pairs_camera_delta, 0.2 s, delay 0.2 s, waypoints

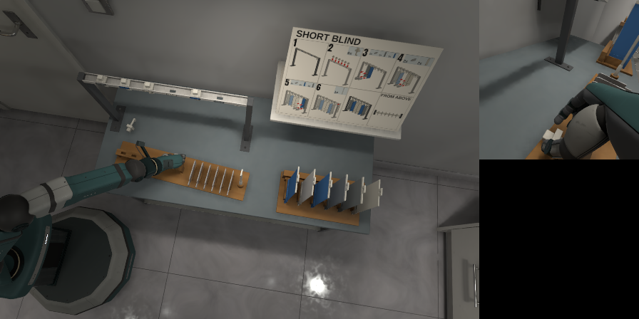R -259 -15 1318, -7 -20 98, 100 2 8, 17, tips 15 25 124, 15 70 126, 6 44 74. Base. Camera 1316, 1 -27 -96

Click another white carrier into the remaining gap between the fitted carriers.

position x=-1 y=+1 z=+21 rotation rx=+0.2 ry=+0.1 rz=+0.0 grip=+1 thumb thumb_x=+1 thumb_y=+0 thumb_z=+0 index index_x=+0 index_y=+0 index_z=+0 middle middle_x=+0 middle_y=+0 middle_z=+0 | base forward=+0 left=+0 turn_left=-0.1
